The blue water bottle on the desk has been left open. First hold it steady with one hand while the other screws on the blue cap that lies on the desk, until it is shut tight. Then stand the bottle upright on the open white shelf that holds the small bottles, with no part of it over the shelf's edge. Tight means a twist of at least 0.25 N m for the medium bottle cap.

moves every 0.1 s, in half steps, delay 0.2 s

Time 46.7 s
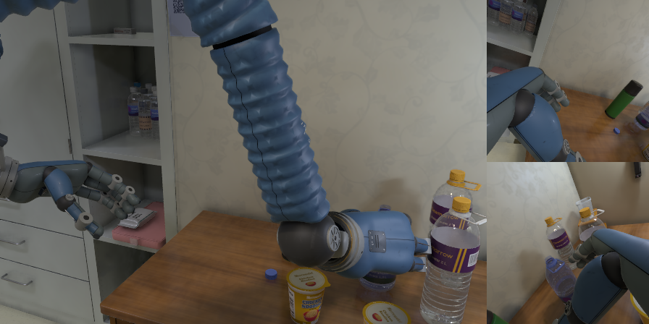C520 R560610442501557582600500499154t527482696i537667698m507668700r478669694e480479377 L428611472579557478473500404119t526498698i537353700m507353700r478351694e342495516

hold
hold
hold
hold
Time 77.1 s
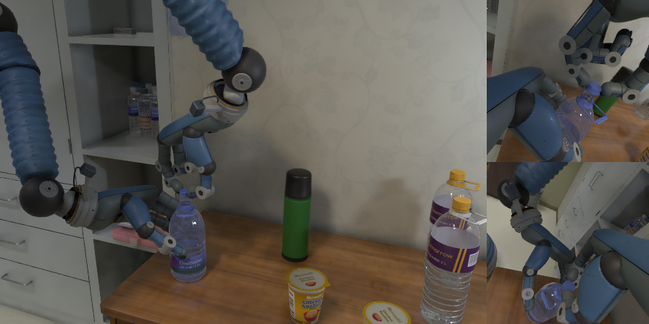C520 R471597469500600500426500567009t529550676i532597678m511572602r481568590e437452413 L469624468580557481476500403072t527475698i537377700m507376700r478382694e360509499

R497512499
R497512499
R497510499
R497508499
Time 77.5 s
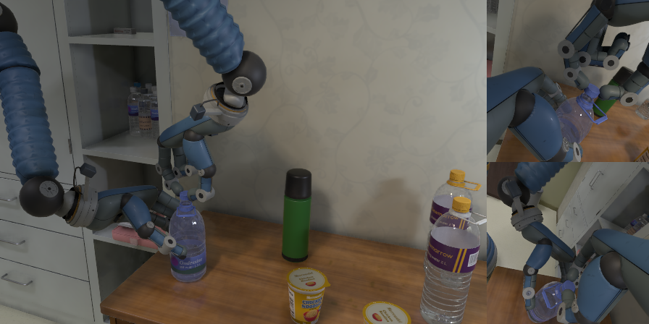C520 R471599469500600500426500567009t529550676i532597678m511572602r481568590e438453413 L469624468580557481476500403072t527475698i537377700m507376700r478382694e360509499

hold
hold
hold
R498502501t502506499i501493497
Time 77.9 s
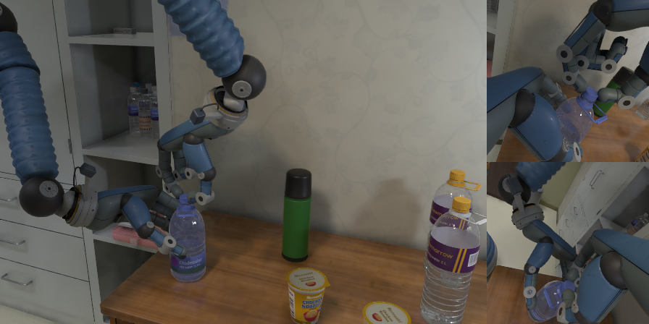C520 R471600469500600500426500567008t529551675i532597678m511572602r481568590e438454413 L469624468580557481476500403072t527475698i537376700m507376700r478382694e360509499

R500504500500502500500
R499506498500518500500
R499506498500540500500t501506499e506490489
R499504498500568500500
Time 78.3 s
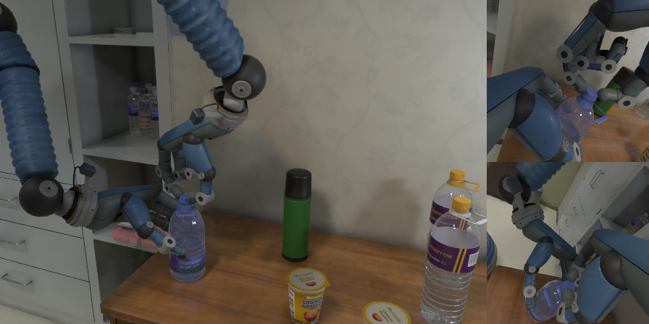C520 R471600469500600500426500567008t530551675i532597678m511572602r481568590e439454413 L469624468580557480476500403072t527475698i537376700m507376700r478382694e360509499

R499504498502592499500
R500504496501600497500
R501504493501600497500e490454465
R501504491499594498500e497460462
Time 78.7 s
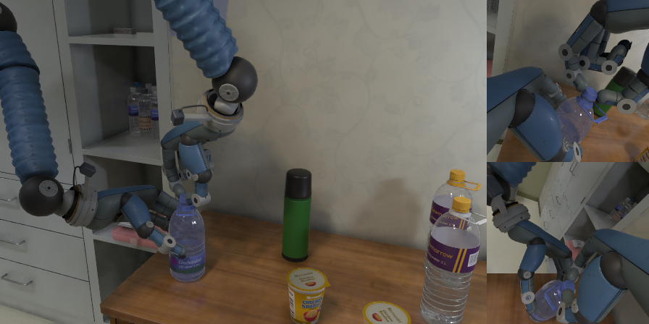C520 R471601469500600500446500584008t530550675i532597678m511572602r481568590e437449410 L469624468580557480476499403072t527474698i537376700m507376700r478382694e360509500

R499504492500588500500e496468469
R496504491498584501500e478478494
R494504492498578501500
R494504492498578501500
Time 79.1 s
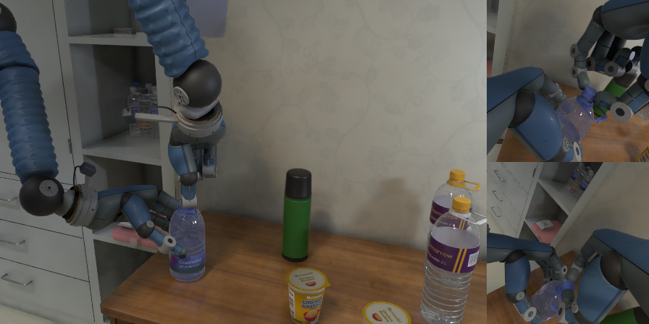C520 R472601469500600500495500600008t530550675i532597678m511572602r481568590e435440404 L469624468580557480476499403072t527474698i537376700m507376700r478382694e360509500

R494506492499582498500
R496504491499590498500
R497504493498590496500
R497504493498576496500
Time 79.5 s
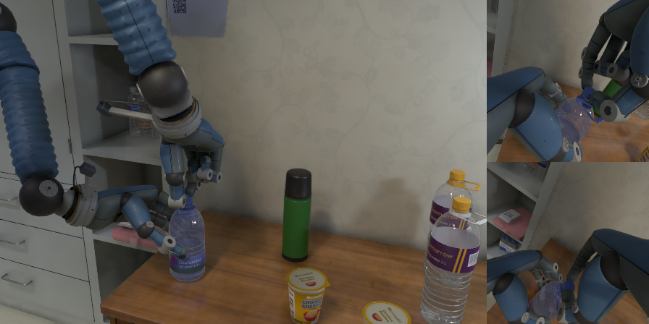C520 R471601468499600500536500593008t529550675i532597678m511572602r481568590e424437409 L469624468580557480476499403072t527474698i537376700m507376700r478382694e360509500

R498504494498556496500
R496504495498540496500e434526539
R498504496498530496500e464518524
R497504497499528498500e482512514
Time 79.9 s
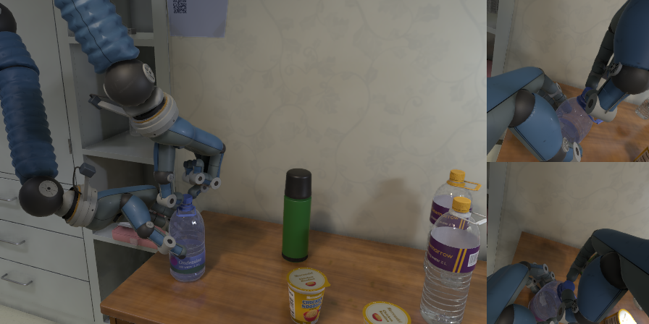C520 R471601467499600501571500571008t529550675i532597678m511572602r481568590e402440421 L469624468580557480476500403072t526474698i537376700m507376700r478382694e360509499

R497504497499526498500e493510509
R497504497499526498500e497508508
R497504497499526498500e500508506
R497504497500526500500e500508506
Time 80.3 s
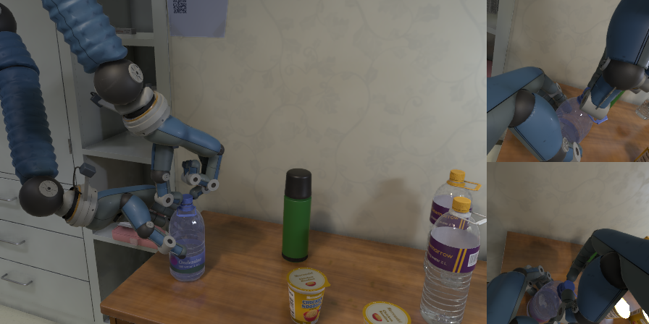C520 R471601467500600501581500559008t529550675i532597678m511572602r481568590e396441423 L469624468580557481476500403072t526474698i537376700m507376700r478382694e360509499

R496504495498528501500e502510506
R496504495498528501500e503510507
R494504496498526501500e503510507
R495504498500526500500e504512509
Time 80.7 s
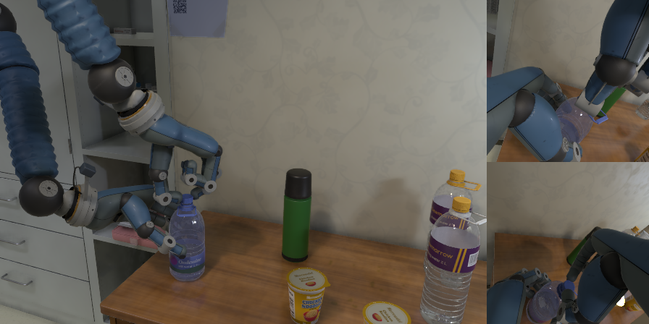C520 R471601467500600501588499547008t529550675i532597678m511572602r481568590e395440422 L469624468580557481476500403072t526474698i537376700m507376700r478382694e360509499

R495504498500524500500e504512509
R495504498500526500500e505514511
R496504495500526500500e503514512
R496504495500526500500e503516512
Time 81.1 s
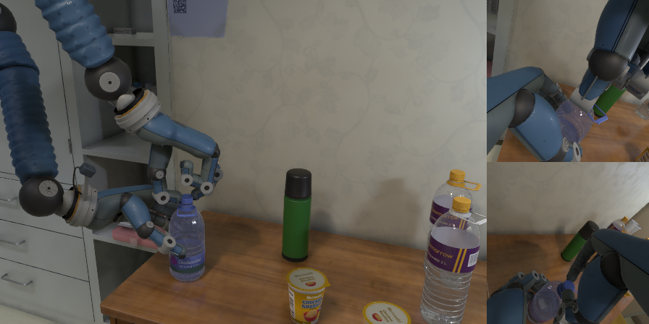C520 R471601467500600500594500535008t529550675i532597678m511572602r481568590e395440422 L469624468580557481476500403072t526474698i537376700m507376700r478382694e360509499

R494504496498524501500e504516514
R497504497498524501500
R495504498498524501500e535510501
R494506496500526500500e553506493
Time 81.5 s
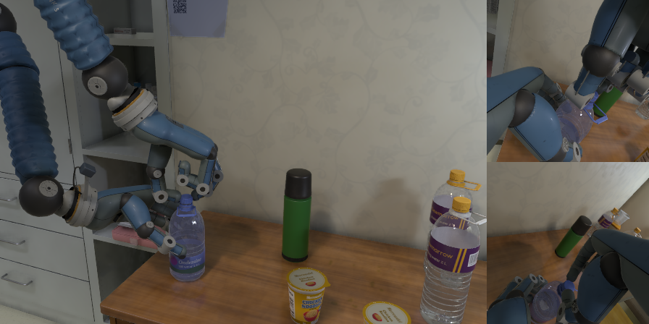C520 R471601467500600501598500522008t529550675i532597678m511572602r481568590e395440422 L469624468580557481476500403072t526474698i537376700m507376700r478382694e360509499

R496504495500534500500
R497504497500554500500
R497504497500576500500
R492504497498598501500
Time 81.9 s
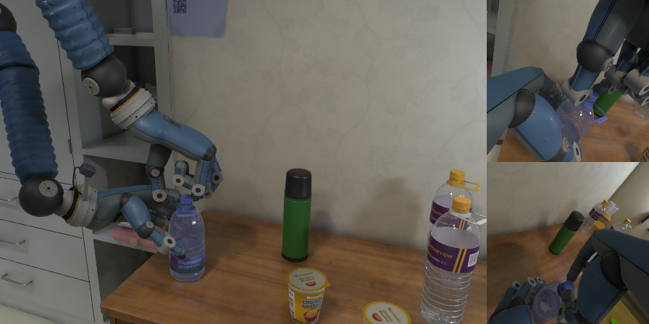C520 R471601467500600501600500508008t529550675i532597678m511572602r481568590e399440421 L469624468580557480476500403072t526474698i537376700m507376700r478382694e360509499

R490506496499618503500e586570525
R486506497500630504500e606588525
R482508499500636504500e642608514
R485506500500638504500e662622504
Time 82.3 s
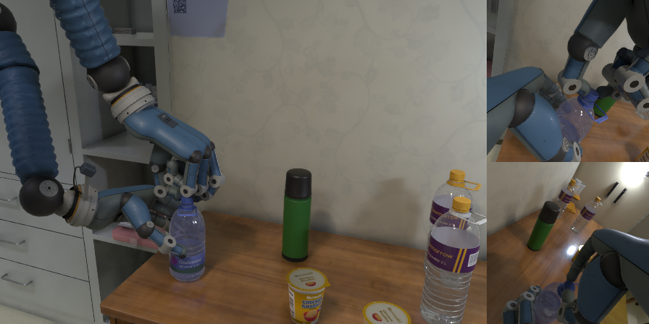C520 R471601467502600501594499465008t529550675i532597678m511572602r481568590e410443421 L469624468580557480476500403072t527474698i537376700m507376700r478382694e360509499

R489506500500638504500e664634494
R494506500500640504500e659646486
R496506500500642504500e656650469
R496506502502640504500e654650453
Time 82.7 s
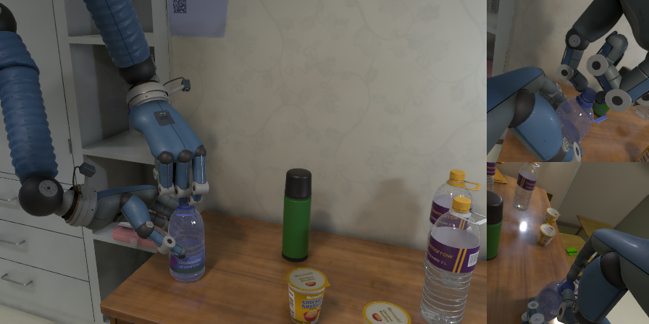C520 R469601468502600501547500412008t529550676i532597678m511572602r481568590e429457423 L469624468579557480476500403072t527474698i537376700m507376700r478382694e360509499

R498506501502634504500e642640440
R500506500502620504500e623624436
R501504497502602504500e596598440
R501504497502576504500e572578450
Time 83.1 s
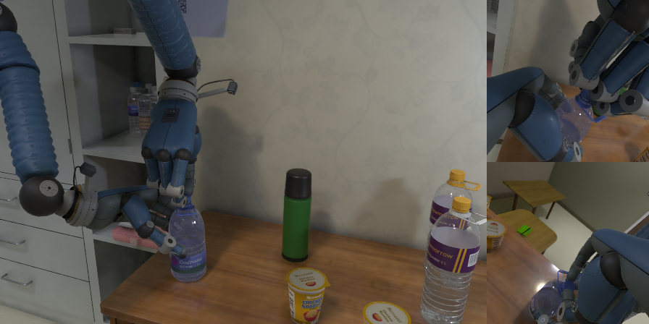C520 R469601468502600500477500403008t529550676i532597678m511572602r481568590e450476417 L469624468580557480476499403072t527474698i537376700m507376700r478382694e360509499

hold
hold
R497504499501508502500
hold
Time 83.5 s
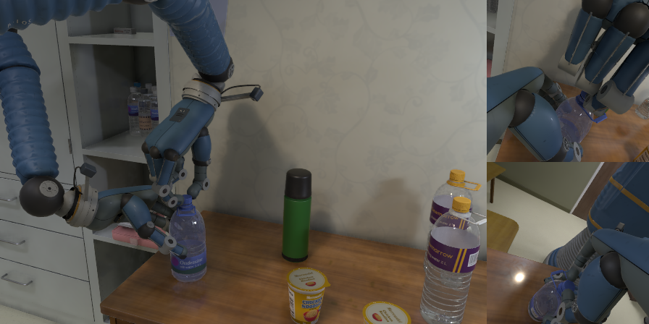C520 R469601468501600499436500423008t529550676i532597678m511572602r481568590e463486408 L469624468580557480476500403072t527474698i537376700m507376700r478382694e360509499

hold
hold
Rt502506499i501494498 Lt499490499i499506499m501505499r500501500
Rt501502500i501497499 Lt499484498i499509499m501507499r500502500
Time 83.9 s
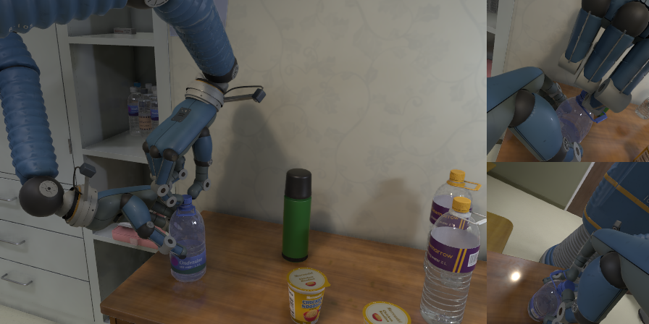C520 R469601468500600500433500426008t529550676i532597678m511572602r481568590e464487407 L469624468580557480476500403072t527474698i537376700m507376700r478382694e360509499

Rt500499500i500501500 Lt499479497i500512498m501508498
Rt500498500i500502500 Lt499478497
Rt500497500i499503500 Lt499477497i500512499m500508499r500502500
Rt500496500i499503500 Lr500501500
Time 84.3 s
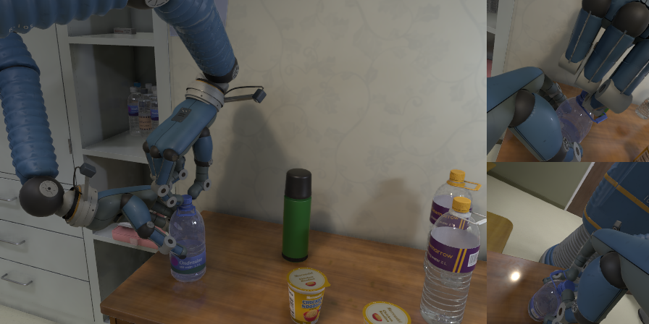C520 R469601468500600500433500426009t529550676i532598678m511572602r481568590e464487407 L469624468580557480476500403071t527474698i537377699m508377700r478383694e360509499

Rt500493500i499508500m500499506r500498505
Rt500495500m500498511r500498508
Rm500497512r501498508
Rm500500510r501499509
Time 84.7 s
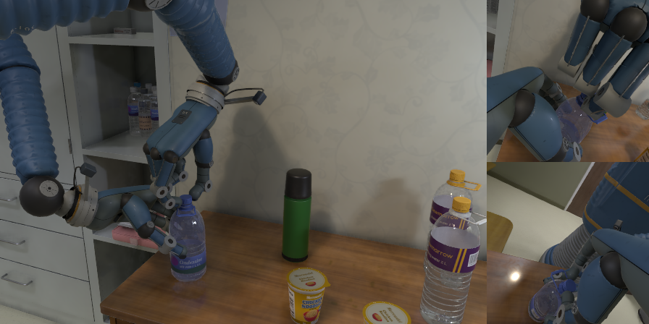C520 R469602468500600500433499426016t529545676i532602678m511572603r481568591e464488407 L469624468580557481476500403071t526474698i537377700m507377700r478384694e360509499

Rm500500507r501499508
R497486499t501501500r500499506
R497472499m499500503r500499503
R500458496
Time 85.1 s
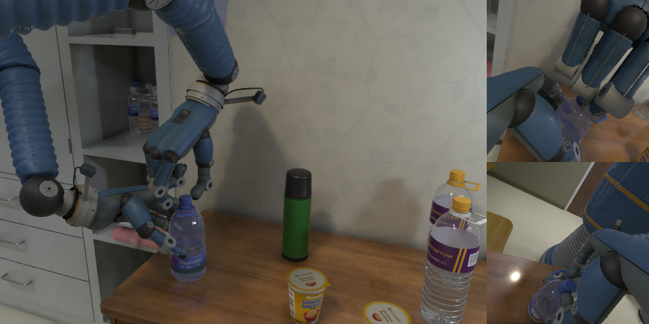C520 R469602468500600500433499426021t529542676i531607678m511570618r482565604e464487407 L469624468580557481476500403071t526474698i537377700m507377700r478384694e360509499

R502452495r500500501
R504460494
hold
hold
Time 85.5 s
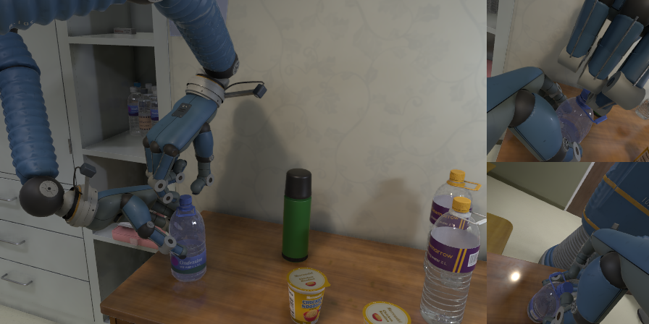C520 R470598468500600500433500426020t530543676i531607678m510570619r482565606e465485406 L469624468580557481476500403071t526474698i537377700m507377700r478384694e360509499

R497494499
hold
hold
hold
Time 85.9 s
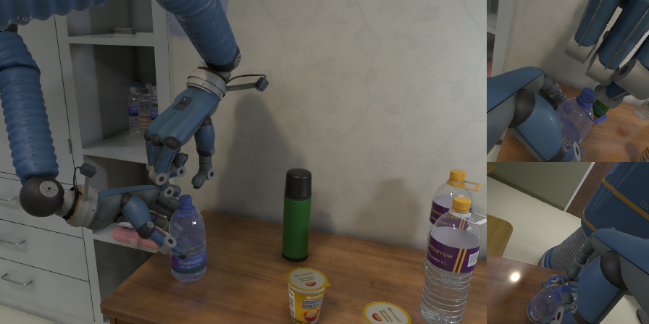C520 R470595468500600500433500426020t530543676i531607678m510570619r482565606e465483405 L469624468580557481476500403071t526474698i537377700m507377700r478384694e360509499

hold
Rt500498503i499504505m500500503
Rt499486514i500519517m499501521
Rt498465522i503539522m498527557
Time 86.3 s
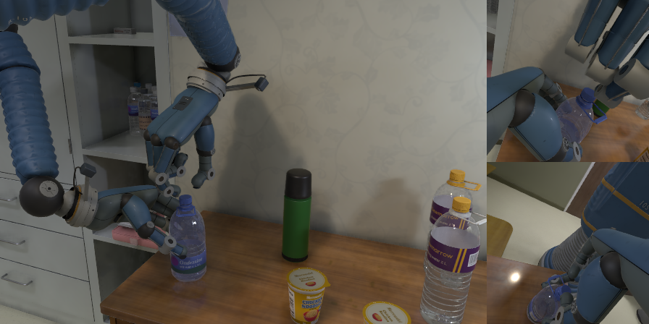C520 R470595468500600500433499426020t530543676i531607678m510570619r482565606e465483405 L469624468580557481476500403071t526474698i537377700m507377700r478384694e360509499

Rt499452519i509550515m500577574
Rt499456507i510538504m502592555
Rt499474499i508519498m502561524
Rt498487497i504506498m502530501
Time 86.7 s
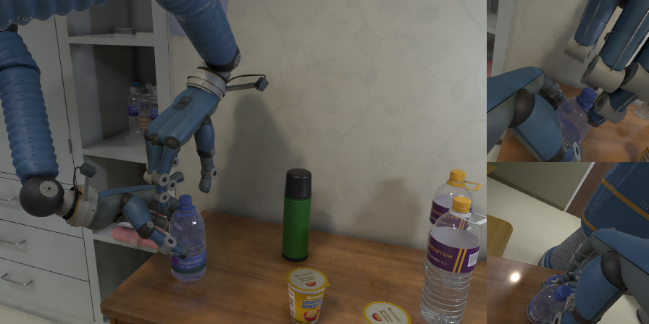C520 R470595468500600500433500426085t528511698i534648701m508594677r482565606e465483405 L469624468580557481476500403071t526474698i537377700m507377700r478384694e360509499

R497496499m501512499
hold
Rm500505500
hold
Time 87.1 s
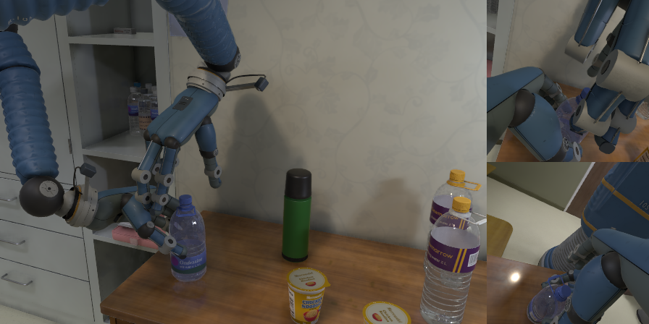C520 R470595468500600500433499426154t526483697i541664700m511663700r482565606e465483405 L469624468580557481476500403071t526474698i537377700m507377700r478384694e360509499

Lt501478497i499512498m500509498
hold
hold
hold
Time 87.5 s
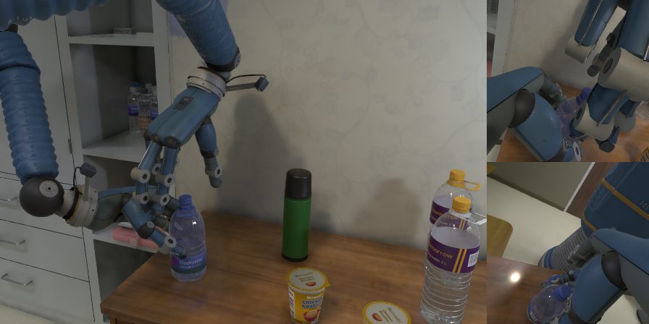C520 R470595468500600500433499426154t526482696i541663700m511668700r482565606e465483405 L469624468580557481476500403071t527474698i537377700m507377700r478384694e360509499

hold
hold
hold
hold
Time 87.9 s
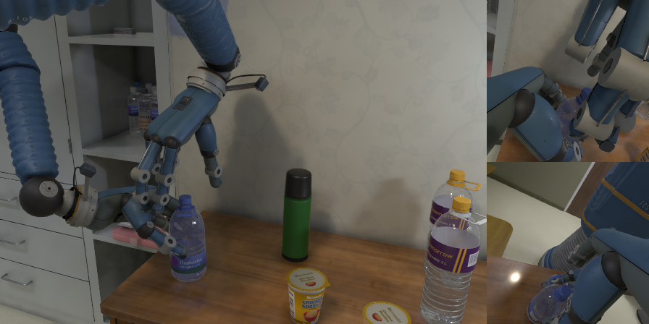C520 R470595468500600500433500426154t526482696i541663700m511668700r482565606e465483405 L469624468580557481476500403071t527474698i537378700m507377700r478384694e360509499

hold
hold
hold
hold
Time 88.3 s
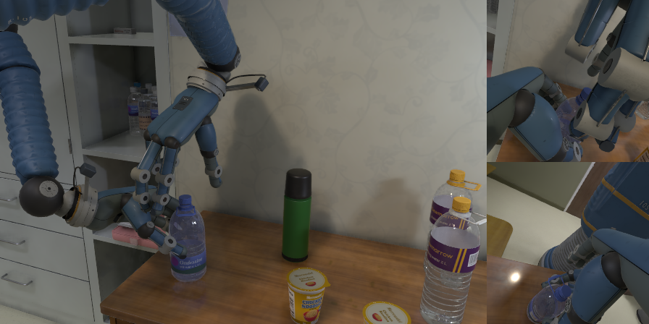C520 R470595468500600500433500426154t526482696i541663700m511668700r482565606e465483405 L469624468580557481476500403071t527474698i537378700m507377700r478384694e360509499

hold
R497498499500482500500t500513502i500496500m500493500
R497498499500462500500t500518502i500490500m500488500
R496498500500434500500t500516501m500488500
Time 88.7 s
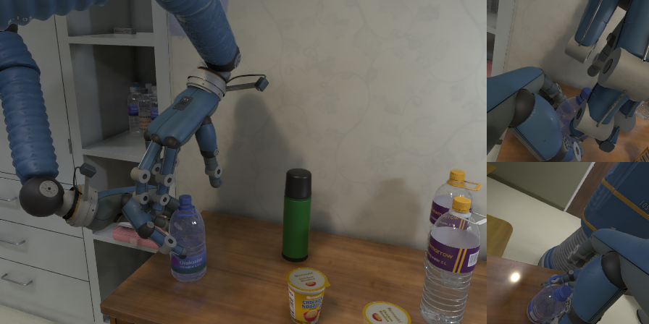C520 R470595468500600500433499426154t526482696i541663700m511668700r482565606e465483405 L469624468580557481476500403071t527474698i537378700m507377700r478384694e360509499

R496498500499410498500t500511500m500488500
R496498500499388498500t500510499i501494498m500488500
R497498499499372498500t500513500i500490500m500488500e458460529
R497498499499362498500t500513500i500489500m500488500
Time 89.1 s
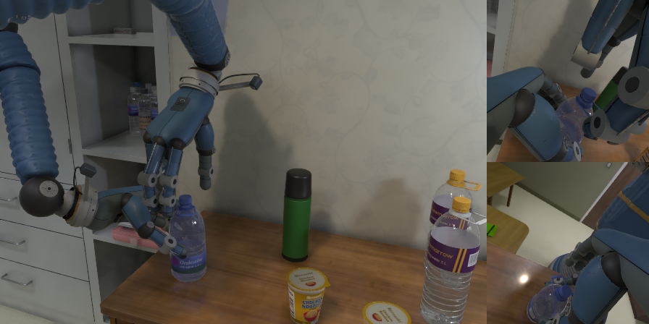C520 R470595468499600500455500411127t527501698i541653700m511655699r482565606e462482408 L469624468580557481476500403071t527474698i537378700m507377700r478384694e360509499

R497496499499358498500t500512500i500488500m500488500
R498496501499356498500t500510500i500489500m500488500 Lt499478496
R496496502499356498500t500509500i500489500m500488500
R496496502497356499500t500509500i500488500m500488500
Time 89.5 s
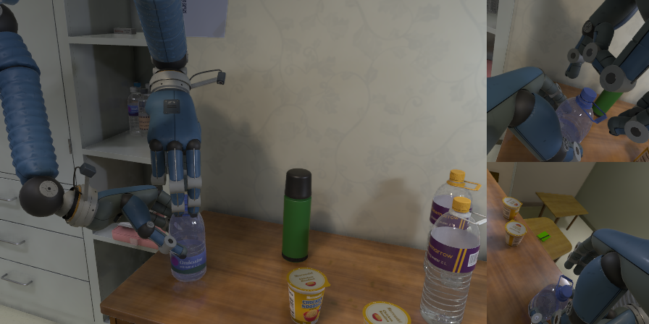C520 R470596468499600501522501402098t527516698i542640700m511639699r482565606e457473409 L469624468580557480476500403071t527474698i537378700m507377700r478384694e360509499

R496498500497356499500t500508500i500488500m500488500
R496498500499358498500t500508500i500488500m500488500
R495498498499358498500t500508500i500488500m500488500
R493498499500358500500t500508500i500488500m500488500
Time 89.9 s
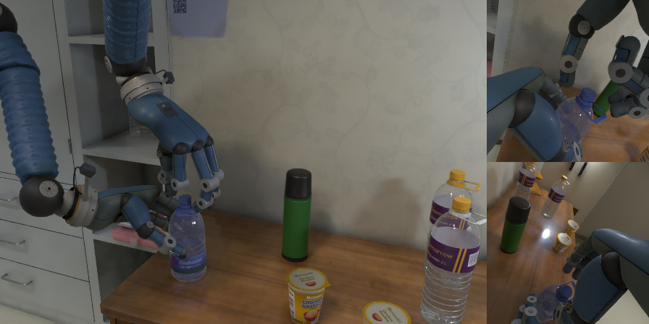C520 R471596468499600500583501444072t526527698i542625700m511624700r482565606e457462402 L469624468580557480476500403071t527474698i537378700m507377700r478384694e360509499

R493496499500356500500t500509500i500487500m500488500
R492496497500356500500t500509500i500494500m500495500
R492498497500358500500t500509500i500494500m500496500
R491498495503366501500t500503499i500497499m500497499r500500499
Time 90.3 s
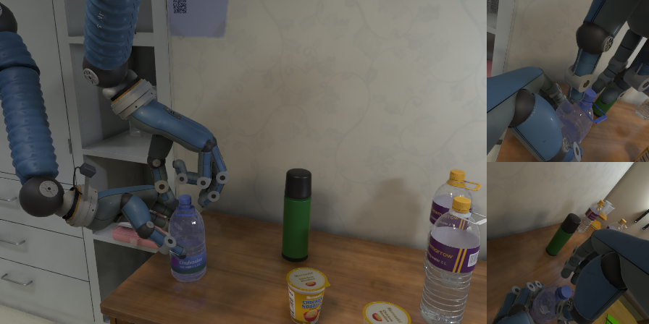C520 R471597468500600499599500516048t526536698i542610700m511609700r482565606e463455386 L469624468580557481476500403071t527474698i537378700m507377700r478384694e360509499

R494498496503376501500t500501500i500498500m500498500r500500501
R496498495503396501500t500503499i500498499m500498499r500500499
R497496497503418501500t501511498i499495499m500496499r500500496e514500455
R497494497504448500500t500501500i500499500m500499500r500499500
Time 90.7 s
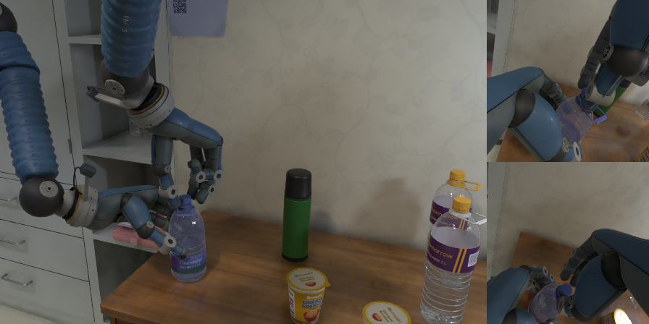C520 R470597468500600498563501577036t527543698i542604699m511604699r482565606e471453366 L469624468580557481476500403071t527474698i537378700m507377700r478384694e360509499

Rt500505499i500497500m500497500r500500498
Rt499495502i501503501m500503501r500500503
hold
R497498499500500500500t500496501
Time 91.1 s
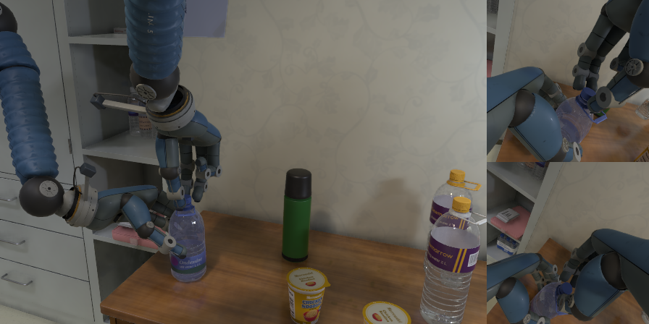C520 R470597468500600499532501595029t527548697i541602699m511602699r482564605e473452360 L469624468580557481476500403071t527474698i537378700m507377700r478384694e360509499

Rt500499500
hold
hold
R497496499
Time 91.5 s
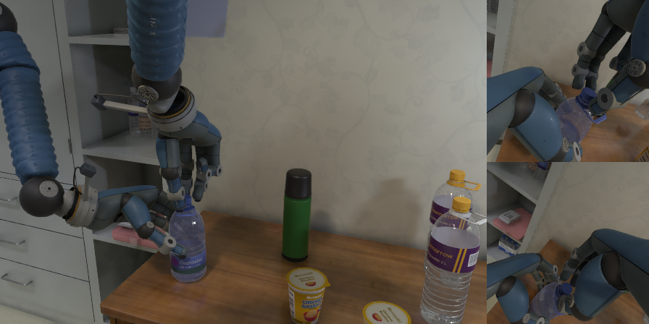C520 R470597468500600500531500595034t526545698i542604700m511605699r482565607e473453359 L469624468580557481476500403071t527474698i537378700m507377700r478384694e360509499

hold
Rt500505500i500495500m500495500
hold
Rt500505500i500495500m500495500
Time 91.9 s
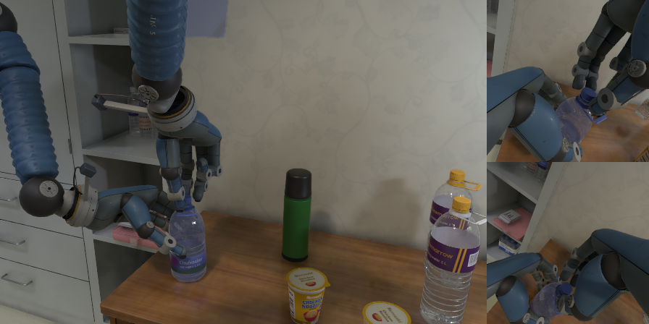C520 R470597468500600500531500595034t526545698i542604700m511605699r482565607e473453359 L469624468580557481476500403071t527474698i537378700m507377700r478384694e360509499

Rt500504500i500495500m500495500
Rt500504500i500495500m500495500
Rt500504500i500495500m500495500
Rt500499500i500499500m500495500
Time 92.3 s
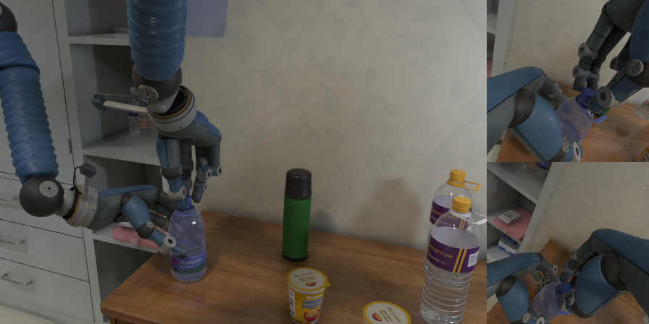C520 R470597468500600500531500595023t527550698i542598700m511599700r482565607e473453359 L469624468580557481476500403071t527474698i537378700m507377700r478384694e360509499

Rm500495500
Rm500495500
Rt500507499i499495499m500498499
Rt501519495i498490497m500494497r500500496
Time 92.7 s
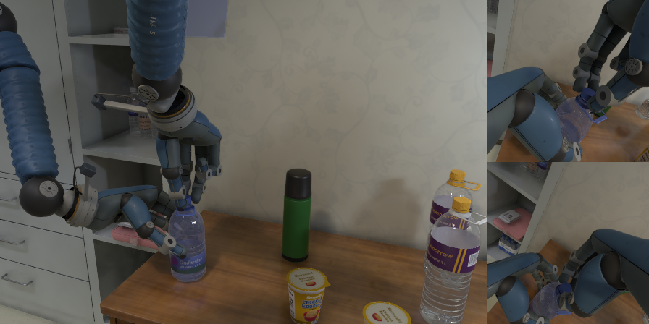C520 R470597468500600500531500595019t526550698i542597700m511593700r482565607e473453359 L469624468580557481476500403071t526474698i537378700m507377700r478384694e360509499

Rt502526492i498488496m499492495r500500495
Ri498488496m499491496r500500495
Rt503523493i498487496m499490496r500500495
Rr500500495
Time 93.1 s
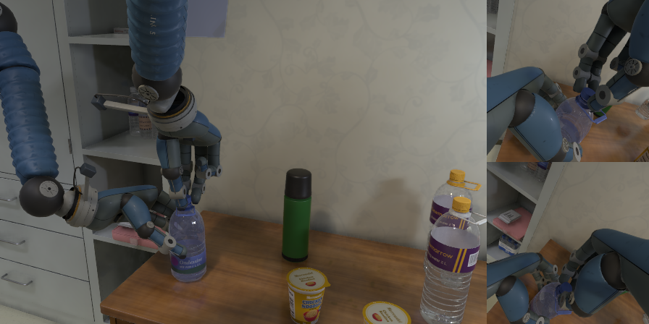C520 R470597468500600500531500595015t526553698i542595700m511591699r482565603e473453359 L469624468580557481477500403071t526474698i537378700m507377700r478384694e360509499

Rr500501495
Rr500501496
Rr500501496
Rr500501496
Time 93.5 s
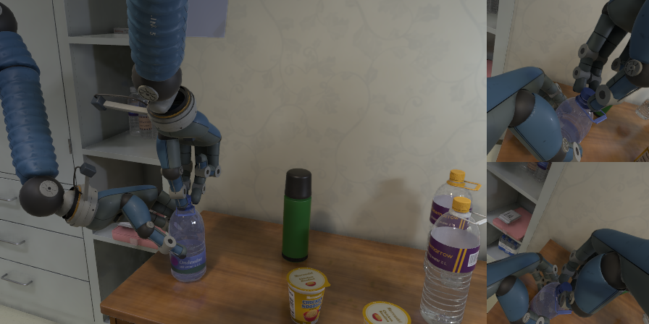C520 R470597468500600500531500595014t526553698i543595700m511590699r482565597e473453359 L469624468580557481477500403071t526474698i536378700m507377700r478384694e360509500

R497496499500510500500
R497496499500526500500r500502497
R496498500500552500500
R496498500500578500500t504526492i497485495m500490495r500502498
